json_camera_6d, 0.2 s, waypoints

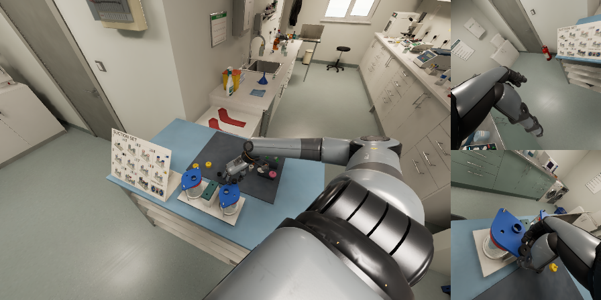R 45 147 782, 1 71 71, -98 16 -15, 33, tips 16 22 124, 26 71 125, 6 71 125, -13 40 67. L -577 248 70, 0 71 71, 62 56 -56, 96, tips 17 13 122, 29 -106 123, 6 -107 125, -18 -107 121. Base. Head -38 45. Camera 826, 0 -71 -71
{"right": {"position": [0.045, 0.147, 0.782], "rotation": [0.222, 0.688, -0.690, -0.975, 0.161, -0.153], "gripper": 0.033, "thumb": [0.016, 0.022, 0.124], "index": [0.026, 0.071, 0.125], "middle": [0.006, 0.071, 0.125], "ring": [-0.013, 0.040, 0.067]}, "left": {"position": [-0.577, 0.248, 0.070], "rotation": [0.787, -0.436, 0.436, 0.617, 0.556, -0.557], "gripper": 0.096, "thumb": [0.017, 0.013, 0.122], "index": [0.029, -0.106, 0.123], "middle": [0.006, -0.107, 0.125], "ring": [-0.018, -0.107, 0.121]}, "base": [0.000, 0.000, 0.000], "head": [-0.665, 0.785]}

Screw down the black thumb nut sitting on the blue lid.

{"right": {"position": [0.046, 0.147, 0.782], "rotation": [0.163, 0.697, -0.698, -0.987, 0.118, -0.112], "gripper": 0.017, "thumb": [0.016, 0.030, 0.124], "index": [0.024, 0.061, 0.125], "middle": [0.006, 0.061, 0.125], "ring": [-0.013, 0.041, 0.065]}, "left": {"position": [-0.576, 0.248, 0.070], "rotation": [0.787, -0.435, 0.437, 0.617, 0.556, -0.557], "gripper": 0.096, "thumb": [0.017, 0.013, 0.122], "index": [0.029, -0.106, 0.123], "middle": [0.006, -0.107, 0.125], "ring": [-0.018, -0.107, 0.121]}, "base": [0.000, 0.000, 0.000], "head": [-0.663, 0.785]}
